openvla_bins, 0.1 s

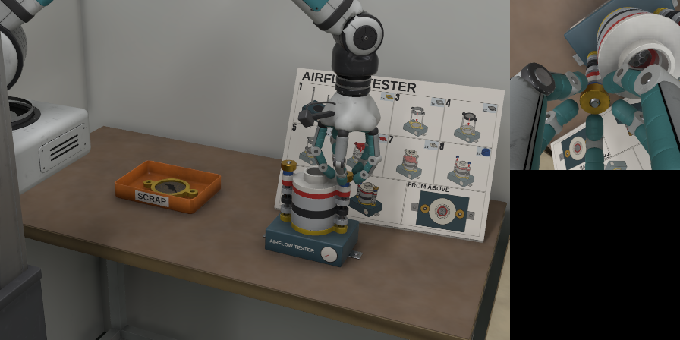R 162 3 1301, -3 91 40, 35 -37 86, 33, tips 0 -25 147, 24 -7 146, 14 20 146, -15 19 146, -23 -8 146. Camera 690, 2 -91 -40

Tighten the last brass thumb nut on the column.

128 128 128 129 92 112 43 128 130 128 126 128 128 127 127 128 130 126 128 130 128 128
